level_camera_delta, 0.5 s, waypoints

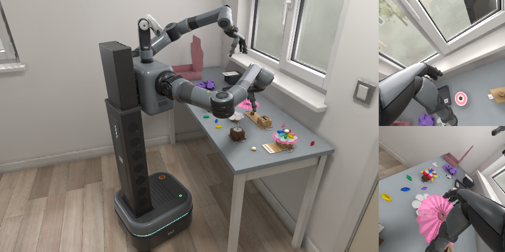R 319 634 1346, 0 100 0, -29 0 96, 96, tips 17 -21 118, 30 116 117, 6 115 119, -19 112 118. L 282 408 1594, 0 100 0, -81 0 -59, 96, tips 17 13 122, 29 -106 123, 6 -107 125, -18 -107 121. Base. Camera 757, -1 49 87, 100 1 0

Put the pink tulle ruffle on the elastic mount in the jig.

R447504403499500501500t501509504i500493503m500500500r500500500 L500500501 B500500501
